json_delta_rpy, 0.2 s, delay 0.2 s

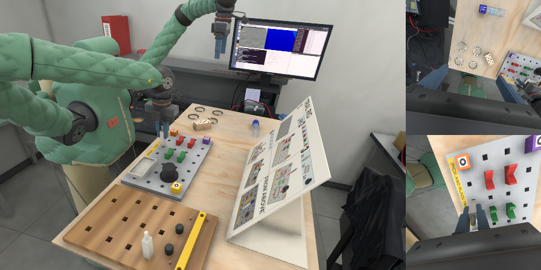R 508 -220 1150, 0 -1 -100, 100 -5 0, 15. L 632 111 1401, 0 0 -100, 0 -100 0, 110. Base. Camera 817 -861 1581, -20 83 -52, 96 27 6

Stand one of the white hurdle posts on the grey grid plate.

{"right": {"position": {"x": 0.9, "y": 0.3, "z": -4.2}, "grip": 0.06}, "left": {"position": {"x": -0.1, "y": -0.3, "z": 0.1}}}
